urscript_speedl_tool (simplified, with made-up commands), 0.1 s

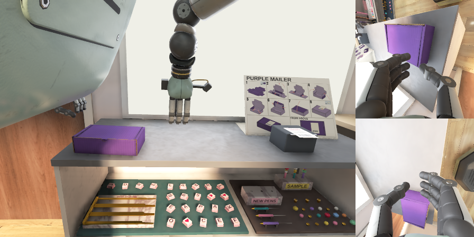R 6 173 623, -3 95 30, 6 31 -95, 22, tips 0 -20 145, 23 19 147, 0 19 147, -23 19 147. L -372 180 682, 64 77 -2, -77 64 2, 19, tips 0 19 145, 23 -18 147, 0 -18 146, -23 -18 147. Base. Camera 1029, 1 28 96, 100 -4 0

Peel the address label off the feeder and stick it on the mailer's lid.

right: speedl(in_tool([0.283, -0.008, -0.008, 0.34, 0.02, -0.15]), a=5)
right: rq_move(210)
right: set_thumb([0.000, 0.000, 0.000])
right: set_index([0.000, 0.000, 0.000])
right: set_middle([0.000, 0.000, 0.000])
right: set_ring([0.000, 0.000, 0.000])
left: speedl(in_tool([0.000, 0.000, 0.000, 0.00, 0.00, 0.00]), a=5)
left: rq_move(215)
left: set_thumb([0.000, 0.000, 0.000])
left: set_index([0.000, 0.000, 0.000])
left: set_middle([0.000, 0.000, 0.000])
left: set_ring([0.000, 0.000, 0.000])
set_base([0.000, 0.000, 0.00])
